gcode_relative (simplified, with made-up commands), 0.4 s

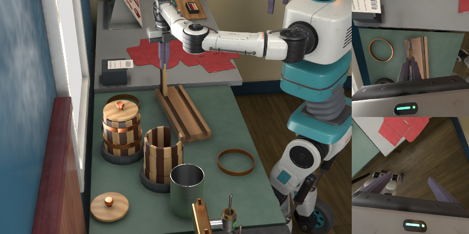R 381 -318 321, 0 0 -100, 0 -100 0, 128. L 586 241 190, 1 0 -100, -56 -83 0, 7. Base. Camera -516 1555 1130, 51 -64 -57, -78 -62 0

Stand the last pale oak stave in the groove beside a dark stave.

T2 G91 G1 X-57.7 Y59.8 Z14.1 A0.0 B0.0 C8.1 S0.0
